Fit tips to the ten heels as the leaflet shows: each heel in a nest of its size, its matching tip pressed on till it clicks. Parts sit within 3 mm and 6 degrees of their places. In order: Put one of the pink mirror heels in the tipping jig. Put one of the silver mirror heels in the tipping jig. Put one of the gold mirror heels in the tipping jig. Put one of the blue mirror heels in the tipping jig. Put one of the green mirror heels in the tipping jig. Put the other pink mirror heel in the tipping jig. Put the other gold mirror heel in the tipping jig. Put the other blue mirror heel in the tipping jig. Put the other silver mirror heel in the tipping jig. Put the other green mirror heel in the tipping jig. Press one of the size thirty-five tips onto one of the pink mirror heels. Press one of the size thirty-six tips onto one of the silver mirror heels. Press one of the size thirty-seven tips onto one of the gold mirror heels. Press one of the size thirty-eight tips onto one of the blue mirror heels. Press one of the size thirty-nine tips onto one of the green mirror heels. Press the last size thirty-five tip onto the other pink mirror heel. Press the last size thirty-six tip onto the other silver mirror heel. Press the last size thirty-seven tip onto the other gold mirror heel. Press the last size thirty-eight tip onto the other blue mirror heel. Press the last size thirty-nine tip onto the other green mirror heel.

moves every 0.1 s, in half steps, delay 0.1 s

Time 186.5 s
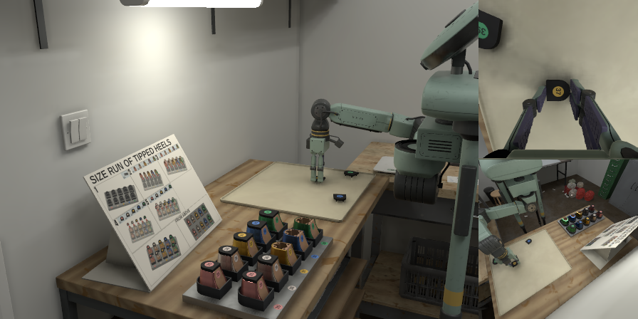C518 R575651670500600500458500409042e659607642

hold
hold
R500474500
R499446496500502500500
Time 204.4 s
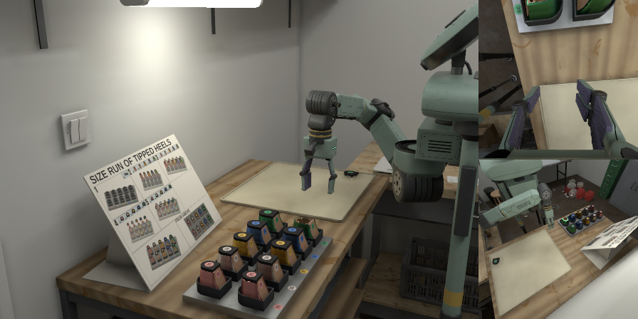C518 R560629583499600500417500555065e617592645

R557500625501508498500e657496475
R559502625502508499500e649494461
R559500625502508499500e630492452
R556500623502508499500e605496453
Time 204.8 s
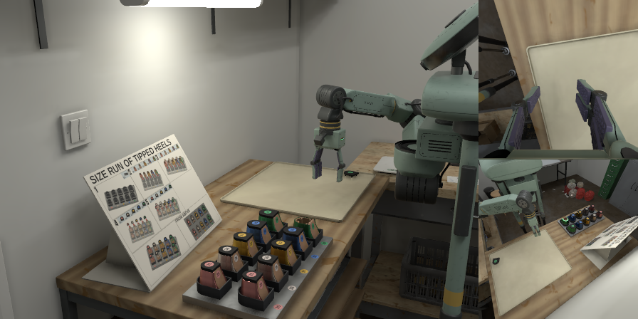C518 R572629609499600499420500560065e651592641

R556500623502508499500e587488450
R557500625502508499500e571496457
R556500623502508499500e553492462
R557502625502510499500e539492468
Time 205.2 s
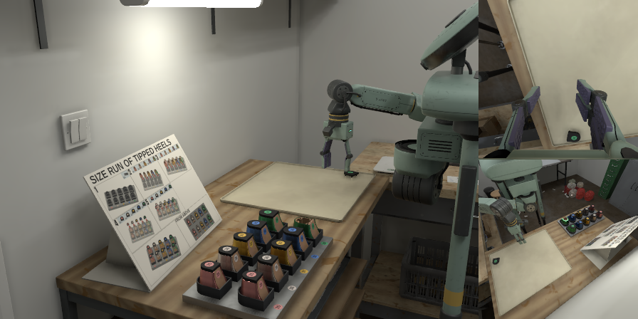C518 R584629634499600499423500564065e670592632

R556500623502510499500e527500480
R556502623502508499500e516510491
R558506627502508499500
R556516621502508499500e501506502
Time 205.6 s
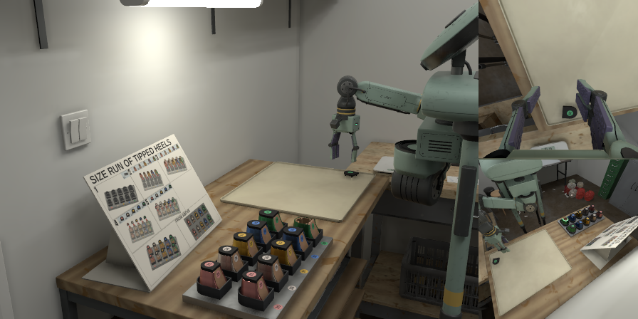C518 R596629660499600499428500569065e676592627

R552528614504506499500e498492499
R542546594503504497500e497502503
R531558570e498520509
R516558539502502499500
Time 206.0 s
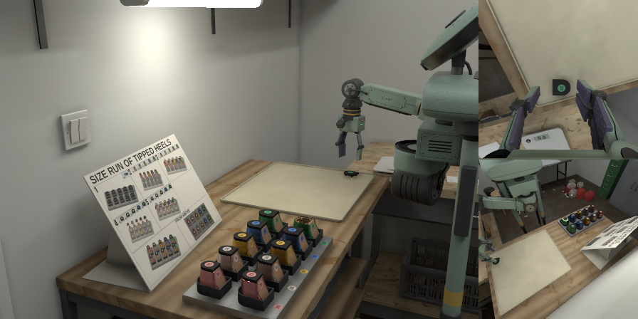C518 R606636681500600499431501572065e676593628

R507548519
R502528506
hold
hold
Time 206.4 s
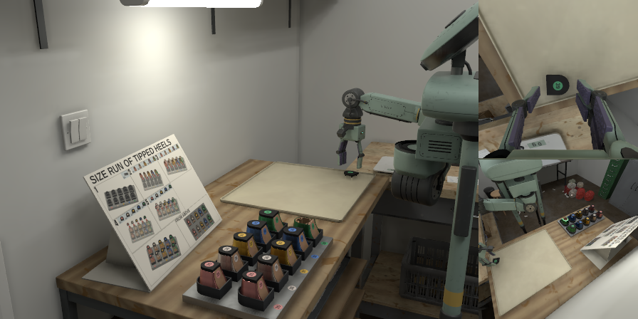C518 R607644685500600500431500572065e677598629

hold
R500510500
R500522500
R502530499
R500526500500500500489
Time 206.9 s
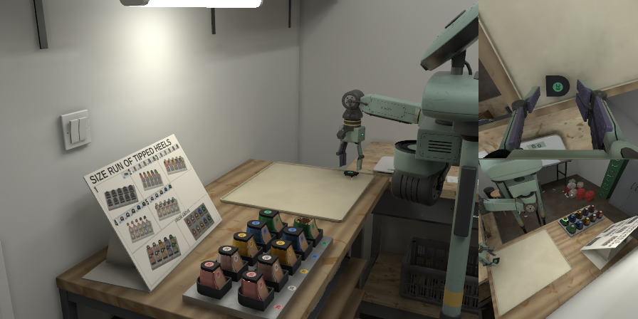C518 R607646684500600500431500572065e677599629

R500520500
R500514500
R500508500
hold
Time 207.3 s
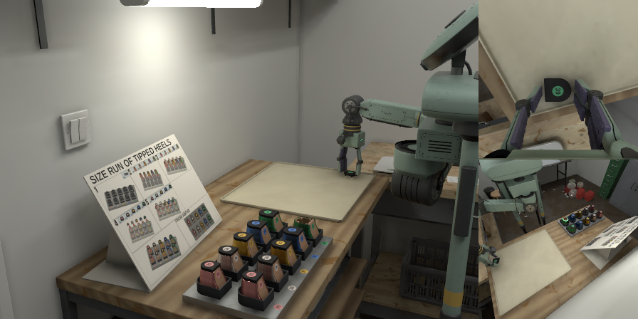C518 R607651685500600500431500572054e678601629

hold
R500500500500500500482
hold
hold
